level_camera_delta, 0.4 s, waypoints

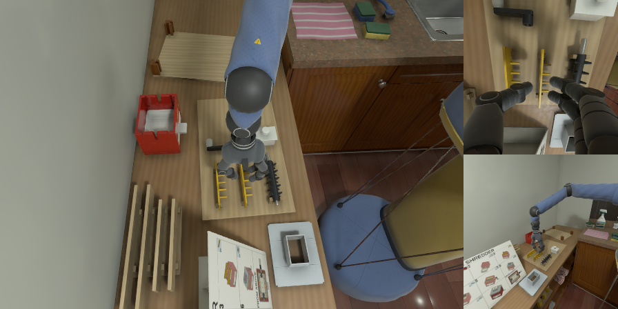R 48 743 372, 5 100 1, 99 -5 9, 30, tips 0 -27 177, 15 26 178, -15 25 178. Base. Camera 843, 2 86 51, 100 -2 0

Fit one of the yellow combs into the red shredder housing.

R503513502500500500489t500507500i500495500m500495500 B500500500
